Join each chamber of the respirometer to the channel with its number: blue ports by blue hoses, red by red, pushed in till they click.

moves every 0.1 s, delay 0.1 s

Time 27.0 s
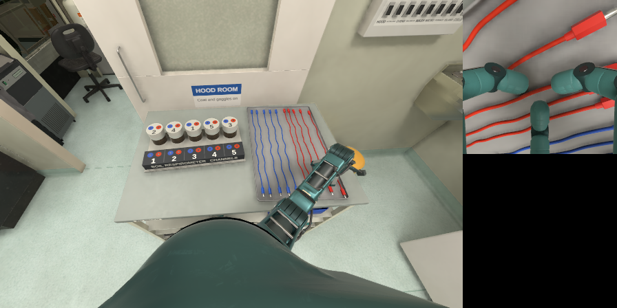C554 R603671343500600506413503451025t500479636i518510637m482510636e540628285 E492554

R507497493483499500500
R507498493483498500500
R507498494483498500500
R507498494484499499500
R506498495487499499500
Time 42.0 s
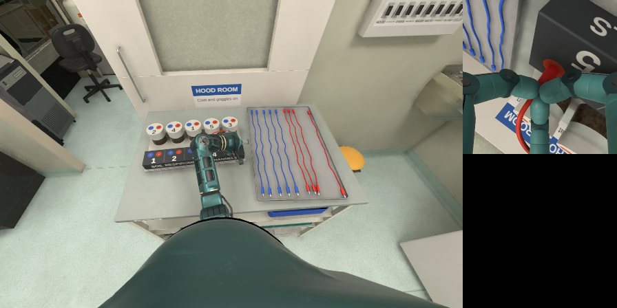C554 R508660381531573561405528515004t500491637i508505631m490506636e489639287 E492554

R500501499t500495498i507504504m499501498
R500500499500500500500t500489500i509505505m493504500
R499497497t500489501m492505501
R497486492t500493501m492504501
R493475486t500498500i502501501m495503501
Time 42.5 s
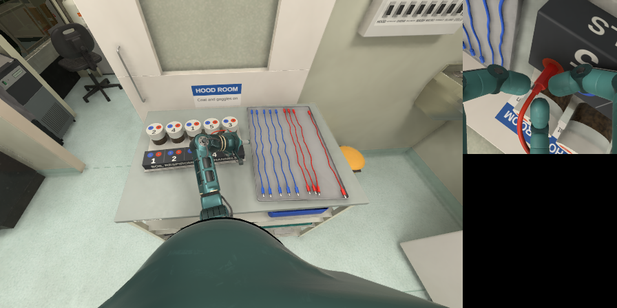C554 R507659379531573561405528515021t500480637i516509635m484509636e489639285 E492554

R490465480
R488458476m500500501
R487454475499500500500m501499500
R488457477497498499500
R492473481492494498500
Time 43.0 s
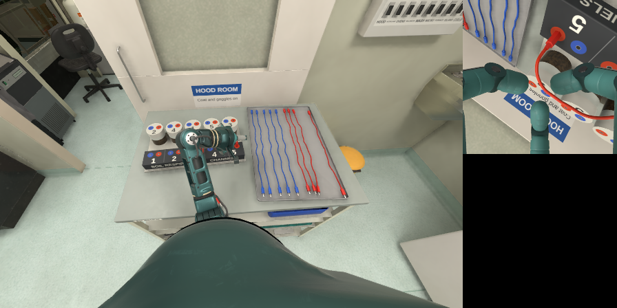C554 R501636367530574560405528513024t500479636i517510636m482511637e484639286 E492554

R495490486487491497500
R496500489485490497500
R497505491485489497500
R498506491485488496500
R498506491485488496500
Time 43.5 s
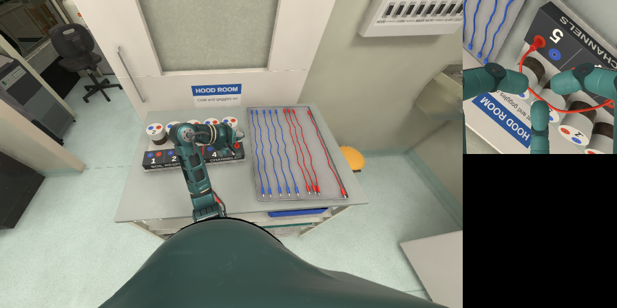C554 R499635360525586544407534486024t500479636i517510636m482510637e484638287 E492554

R498506491486489497500
R497506491486489497500
R497506491485489497500
R497506491485489497500
R497506491486488497500
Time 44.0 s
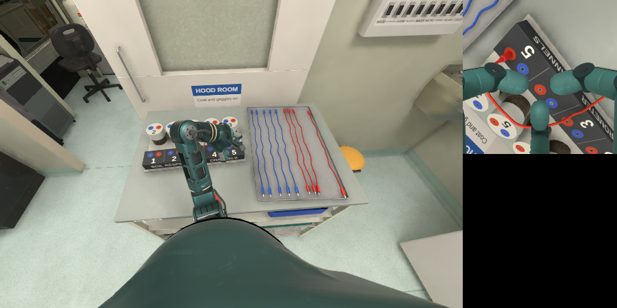C554 R497639354523594524415531458024t500479636i517510636m482510637e484637289 E492554

R497506491486488497500
R497506491485488497500
R497506491485488497500
R497506492486488497500
R497506492486489497500
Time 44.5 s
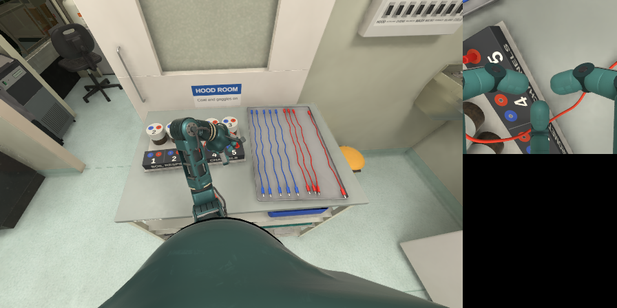C554 R496642349525597505428522435024t500479636i517510636m482510637e484636290 E492554

R497506491486489497500
R497506491487489497500
R497505493489491498500
R499504495492493498500
R500502498496496499500
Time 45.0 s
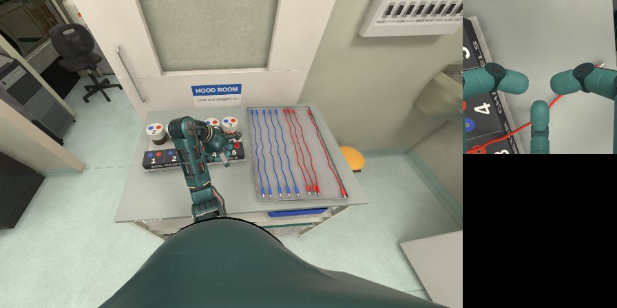C554 R494645344531594487444508418024t500479636i517510636m482510637e483635291 E492554

hold
hold
R500499500
R500494500e500495501
R500487500e500487501
R500480500e500480501
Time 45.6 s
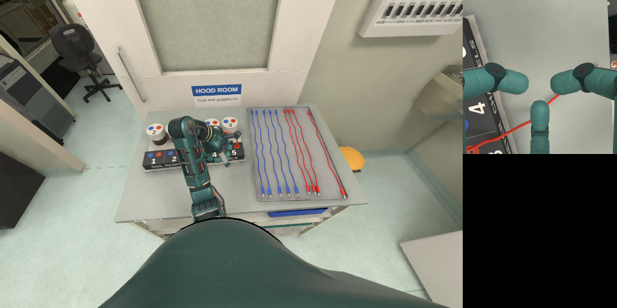C554 R494644344532594486444507417024t500479636i517510636m482510637e483636291 E492554

R500475500e499477502
R500474500e499477503
R500478499e500479501
R500480500e500480500
R500481500e500480500
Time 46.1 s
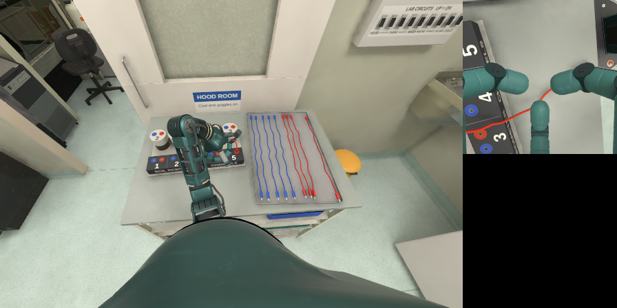C554 R494643344532594486444507417024t500479636i517510636m482510637e482636292 E492554

R500484500e501481498
R500491500e501486496
hold
hold
hold
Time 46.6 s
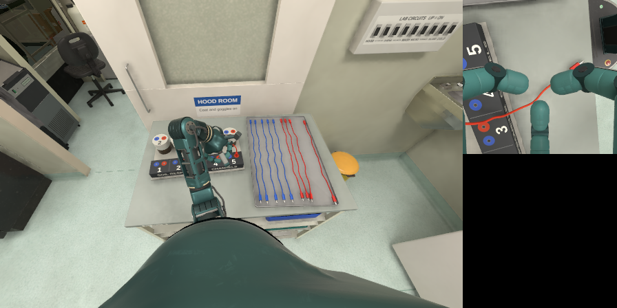C554 R494645344532594486444507417024t500479636i517510636m482510637e483635291 E492554

hold
R500500498
R500504487503501501500
R500509475507502502500
R501517463509504504500
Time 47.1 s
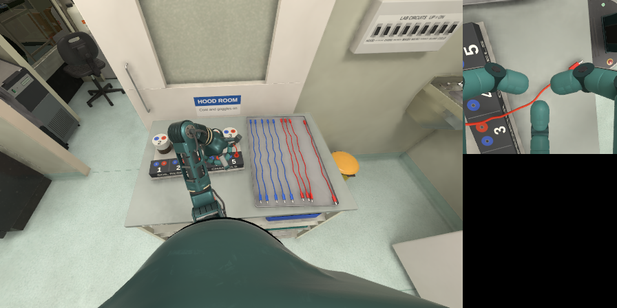C554 R494646340531595489443509418024t500479636i517510636m482510637e483637288 E492554

R501524456509506506500
R501532459506509508500
R501539466502512510500
R501542476498513511500
R501541484495514511500
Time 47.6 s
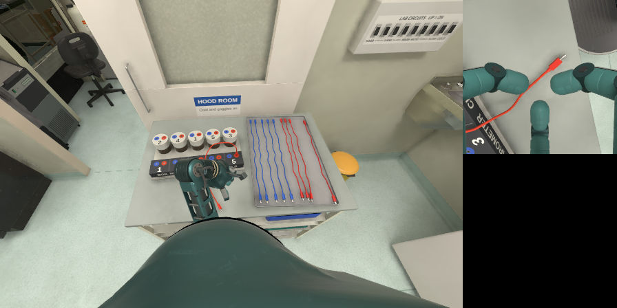C554 R494665320514599495428507431024t500479636i517510636m482510637e492649261 E492554

R501539489493515510500
R501536492493515509500
R501529494494512507500
R500520495495508505500
R500510497
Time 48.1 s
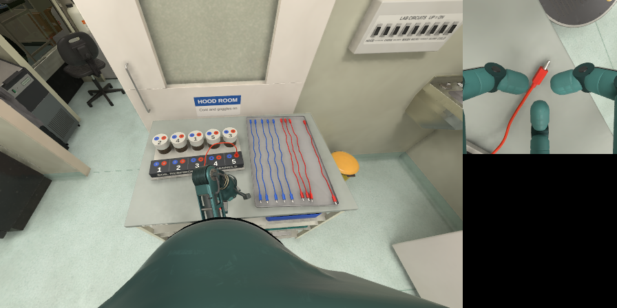C554 R494682315496598482414488450024t500479636i517510636m482510637e496649257 E492554

hold
R500500500500500500500
hold
R499500501
R498502502499496499500
R496505503497492498500
R493509505496488498500
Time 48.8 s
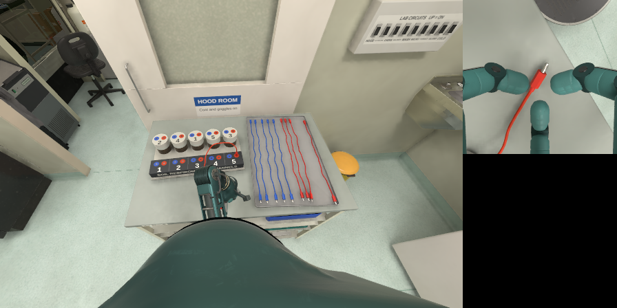C554 R493684315497598481416487448024t500479636i517510636m482510637e495649258 E492554

R490511506495484497500
R489512506495483497500
R490513505495483497500
R490513505494483497500
R490512505494483497500
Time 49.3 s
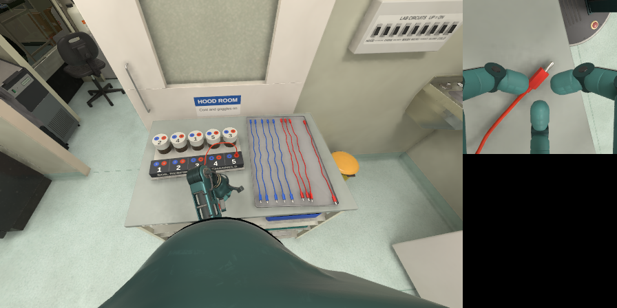C554 R489689317508596473431485429024t500479636i517510636m482510637e493649260 E492554

R491512505495485498500
R493513504497488498500
R496515502498493499500
R499515501
R500509500
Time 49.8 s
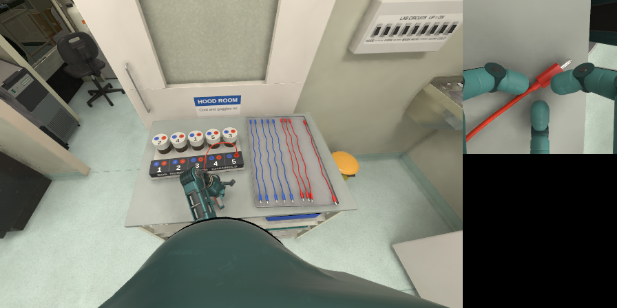C554 R486697319520593468450481416024t500479636i517510636m482510637e491648263 E492554

R500503500
R500503500i500500502
hold
Rt500503500i499500502m503498500
R500504500t500505500i497498502m505497500
R500505500
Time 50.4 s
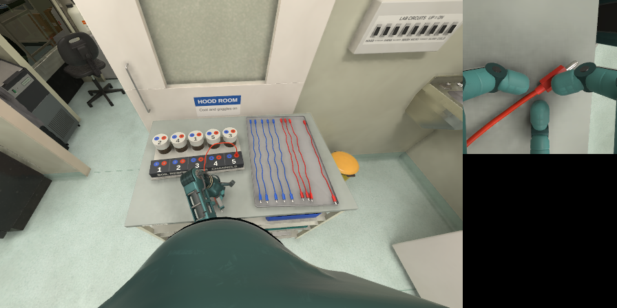C554 R485699320520593468450481415022t500482636i518510635m484509637e491648264 E492554

R500507500t500504500m505497500
R500508500t500504500m505497500
R500509501m505497500
Rt500504500i502501502m505497499
Rt500504500i502501503m500500499
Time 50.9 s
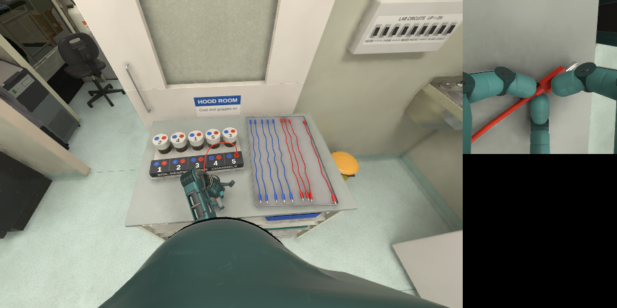C554 R485699321520593468450481415013t500487636i518510633m490506637e491648264 E492554

R501508501t500504500i502501503
Rt500500499i500500503m502499499
R501507500500500500500t500501498i497498501m505497497
hold
hold
